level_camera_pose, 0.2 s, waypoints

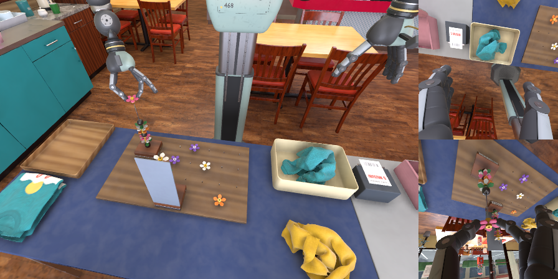R -283 408 610, 19 88 -43, 94 -3 35, 26, tips 0 -22 144, 23 87 141, 0 21 146, -23 86 141. L 449 279 533, 0 100 0, -99 0 10, 126, tips 0 76 145, 23 -74 147, 0 -74 147, -23 -74 147. Base. Camera 718, 0 72 69, 100 0 0
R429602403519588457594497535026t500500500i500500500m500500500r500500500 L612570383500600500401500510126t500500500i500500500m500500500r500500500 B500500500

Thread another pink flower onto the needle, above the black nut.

R429604403519588457594497535011t500504499m500494498
